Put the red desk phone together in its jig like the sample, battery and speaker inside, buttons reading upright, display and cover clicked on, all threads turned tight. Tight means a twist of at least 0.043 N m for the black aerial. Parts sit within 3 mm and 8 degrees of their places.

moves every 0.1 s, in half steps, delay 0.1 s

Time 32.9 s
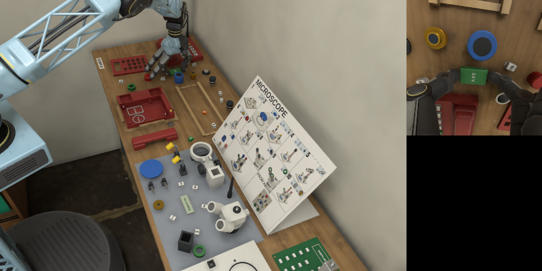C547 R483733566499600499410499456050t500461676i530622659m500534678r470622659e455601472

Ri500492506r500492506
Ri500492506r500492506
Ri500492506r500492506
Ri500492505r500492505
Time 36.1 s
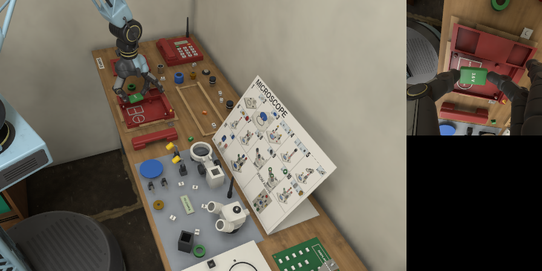C547 R446718500501600501587498549050t500461676i530601674m500534678r470601674e407545460

R491532481499524502500
R494522492498510501500
hold
R500500500500500500500
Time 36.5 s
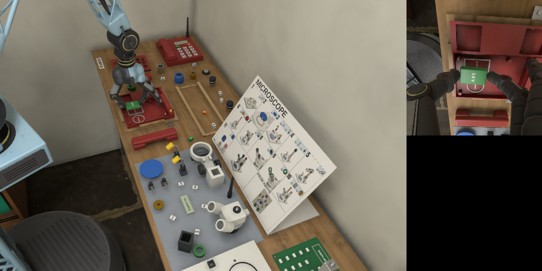C547 R444722497501600500592499538050t500461676i530601674m500534678r470601674e408547463

hold
R500500500
hold
R501504502t500504499i500502499m500494499r500502499
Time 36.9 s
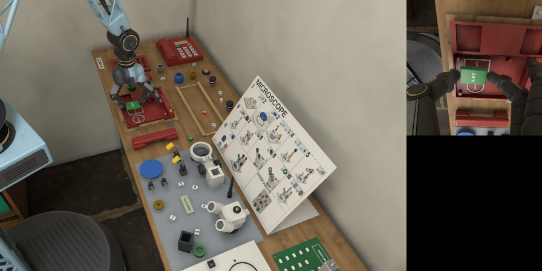C547 R444722497501600500592499538050t500461676i530601674m500534678r470601674e408547463

R503508503500498500500i500504498m500495499r500504498
R503510503500496500500i500506497m500496499r500506497
R503510503t500503499i500507496r500507496
R503510503501498498500i500506496r500506496
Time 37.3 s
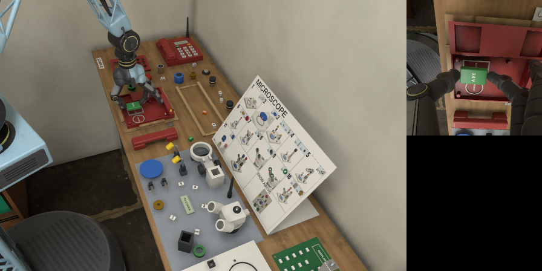C547 R445724498501600500592499540050t500461676i530606671m500535678r470606671e410549464

R505510504501496498500i500505496r500505496
R503510503i500504497m500496500r500504497
R505510504500498500500i500504497r500504497
R503510503500498500500r500503498
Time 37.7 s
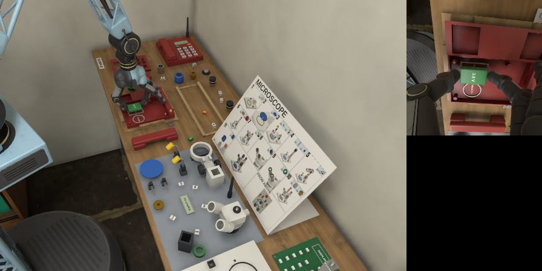C547 R446727498501600500591499542051t500461676i530612667m500535678r470612667e411551466

R501508502t500502500i500503498m500496499r500503498
R500508500
R500508500
R500508500
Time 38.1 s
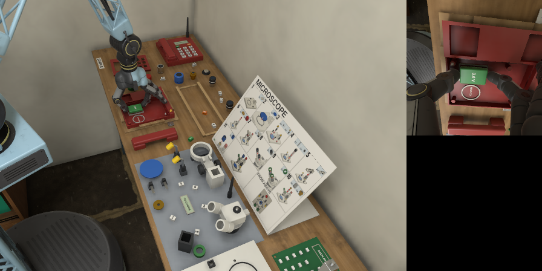C547 R446729499501600500591498542051t500461676i530614665m500535678r470615665e412552467

R500508500
R500508500
hold
R500498500
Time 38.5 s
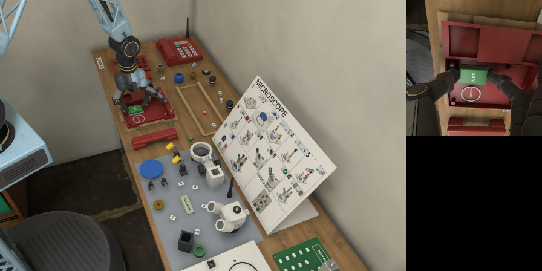C547 R446729499503600501591497542050t500461676i530615664m500535678r470615664e411552467

hold
hold
hold
hold
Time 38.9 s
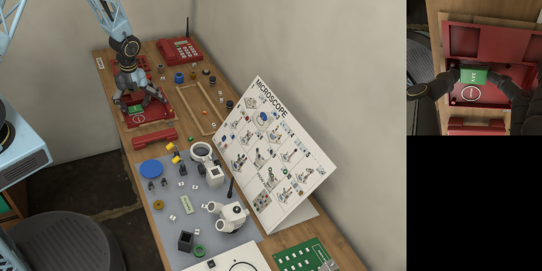C547 R446729499502600501591498542051t500461676i530615665m500535678r470615664e411552467

hold
R502504501
R500508500
R500508500499498502500
hold
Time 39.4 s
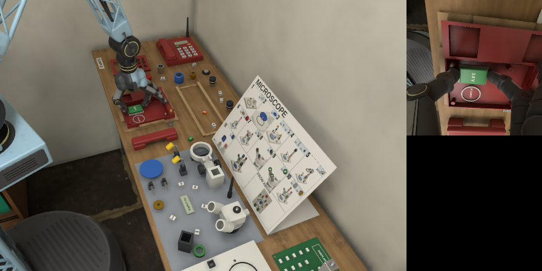C547 R446729499503600501590497543050t500461676i530615664m500535678r470616664e412552467

hold
R502506501t500502500m500497500r500500501
Rt500501500m500499500
R504506501t500499500m500501500r500499500
R504502501r500501499
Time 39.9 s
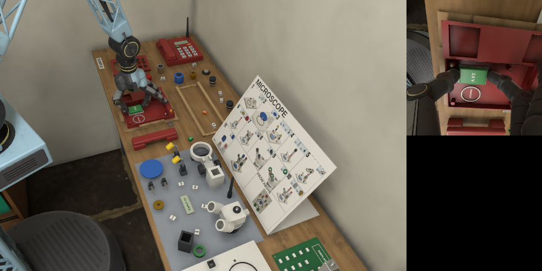C547 R446729499503600501590497543051t500461676i530615664m500535678r470617664e412553467

R504488501t500499500m500501500r500501499
R502472501499500504500t500499500m500502500r500499501
R502462499t500497500m500504500r500498501
R501462498i500503498m500505500r500500499
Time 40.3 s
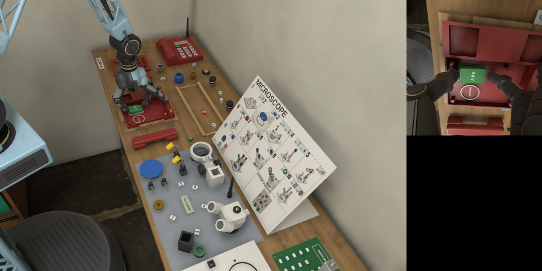C547 R447726499502600501590498543054t500459676i530615665m500536678r470617663e410550464

R500476500t500498500i500506495r500505496
Ri500507494r500507495
Ri500506495r500506495
R500500500i500505496r500503497
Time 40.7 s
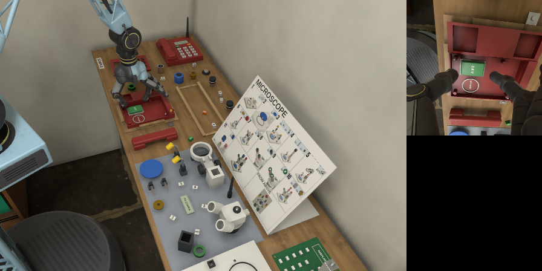C547 R447722499501600501590498543060t500457676i530621660m500540678r470622659e409548463

Ri500503498r500502498
Rt500492503m500508502
Rt500476505m500524504
Rt500461503m500539502
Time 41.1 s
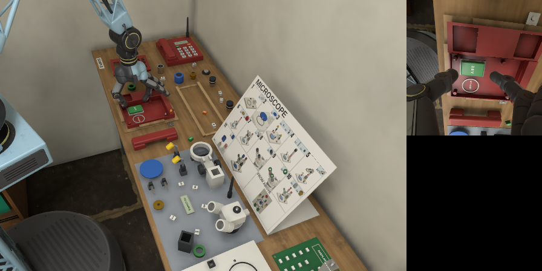C547 R447722499501600501590499543067t500454677i530625657m500544679r470624657e409548463

Rt500459498m500541498
Rm500528496
Rt500482495
hold
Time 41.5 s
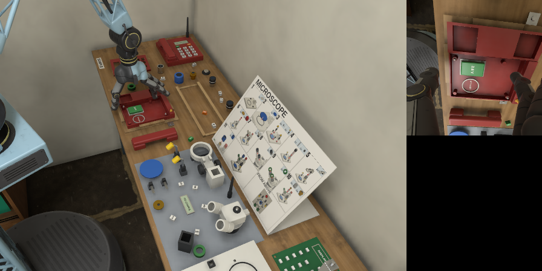C547 R447722499501600501590499543152t500413678i530625657m500588679r470624657e409548463

Rt500496498
R502498501t500500499m500499499
R505488506500496500500t500505500m500496500
R508476509500492500500t500508500m500492500
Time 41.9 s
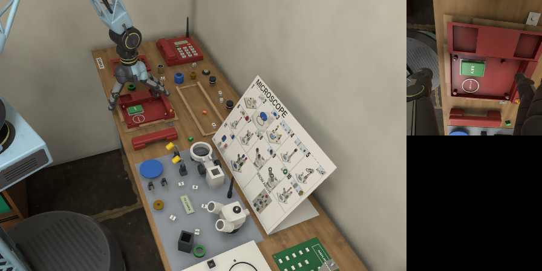C547 R447721499501600501590499543152t500409676i530625657m500589678r470624657e409547462

R510470509498490499500t500510500m500491500
R512472510498488499500t500510499m500490499
R521482521499478498500t500509499m500490499
R531490530499470498500t500507500m500489500
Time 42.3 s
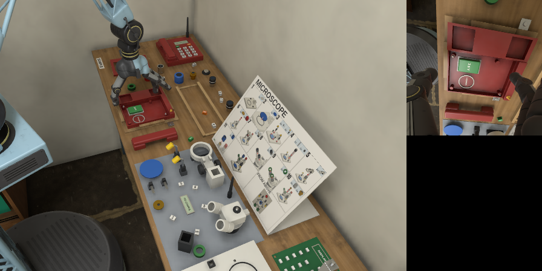C547 R449716501502600500586499551133t500420676i530624657m500577678r470624657e407545460

R535494536497466497500t500506500m500489500
R535494536497464495500t500506500m500489500
R533494535497462495500t500507500m500489500
R534496533499464496500t500508500m500489500
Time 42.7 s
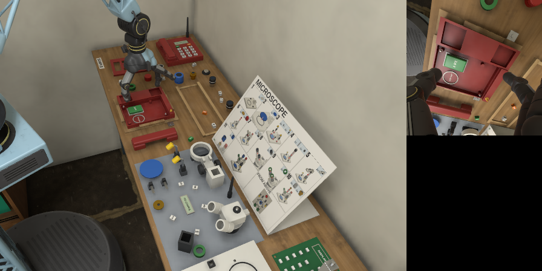C547 R456714509504600499570498571113t500428676i530624657m500563678r470624657e410548462

R535500536499464496500t500508500m500488500
R537500536499464496500t500509500m500488500
R537500536500464494500t500509499m500488495
R536500534500464494500t500509499m500488490
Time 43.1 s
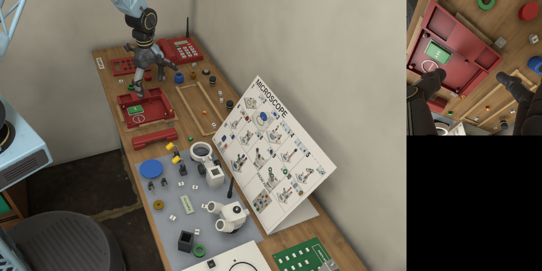C547 R464714516508600499549497587090t500436676i530624657m500550678r470624657e415551464

R533500535499464496500t500509500m500489486
R537498536501464496500t500509500m500490487
R537498536502464494500t500510499m500490491
R536500534502464494500t500510494m500490496
